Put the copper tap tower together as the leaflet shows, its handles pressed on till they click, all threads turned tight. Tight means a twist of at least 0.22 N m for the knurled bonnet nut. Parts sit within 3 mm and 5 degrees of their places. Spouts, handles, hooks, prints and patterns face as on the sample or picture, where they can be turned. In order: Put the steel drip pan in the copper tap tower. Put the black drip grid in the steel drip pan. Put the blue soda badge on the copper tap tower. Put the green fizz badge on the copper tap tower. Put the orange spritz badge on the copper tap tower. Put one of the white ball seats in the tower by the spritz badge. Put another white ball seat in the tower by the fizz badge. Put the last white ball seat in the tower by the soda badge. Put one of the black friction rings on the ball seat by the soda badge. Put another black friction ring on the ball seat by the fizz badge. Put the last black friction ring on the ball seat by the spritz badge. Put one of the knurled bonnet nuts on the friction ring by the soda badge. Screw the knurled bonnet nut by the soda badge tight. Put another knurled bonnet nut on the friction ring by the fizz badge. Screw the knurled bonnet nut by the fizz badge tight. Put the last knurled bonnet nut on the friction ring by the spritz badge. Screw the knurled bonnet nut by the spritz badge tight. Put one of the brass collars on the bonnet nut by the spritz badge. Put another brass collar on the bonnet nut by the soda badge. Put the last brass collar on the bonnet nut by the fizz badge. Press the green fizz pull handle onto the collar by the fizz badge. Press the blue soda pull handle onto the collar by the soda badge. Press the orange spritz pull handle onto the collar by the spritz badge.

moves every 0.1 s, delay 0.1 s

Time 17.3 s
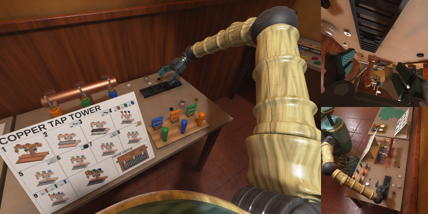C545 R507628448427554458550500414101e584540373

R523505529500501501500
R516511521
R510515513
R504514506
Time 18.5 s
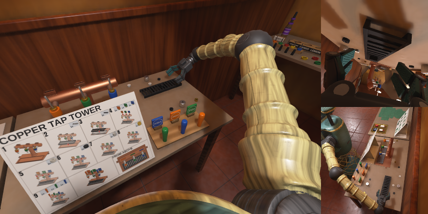C545 R517639461426553458550501413101e580555378

R500512500
R500506500
hold
hold
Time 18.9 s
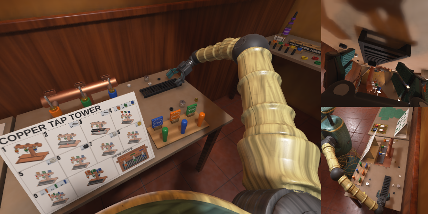C545 R517642461426553458550501413101e580557379

R500500499500500500464
hold
hold
R499499500
hold
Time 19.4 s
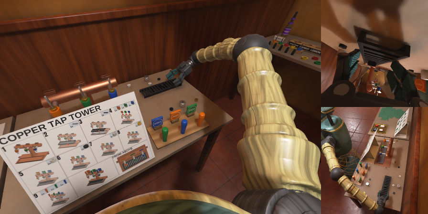C545 R517642461426553458550501413078e580557379

hold
hold
hold
R499492499
R499483499e499487498
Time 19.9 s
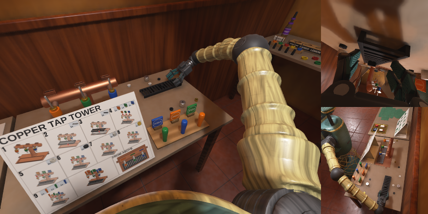C545 R517641461426553458550501413078e580556378

R497474496
R493470491
R489474483500499500500
R483481476499498500500
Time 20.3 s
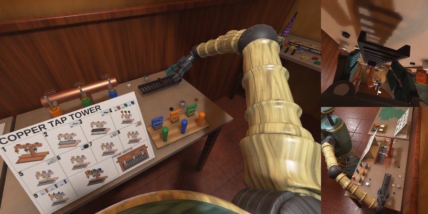C545 R514631457426553458550501413078e582546376

R475487468499498500500
R470491462499497500500
R469494459500497500500
R469497458500497501500
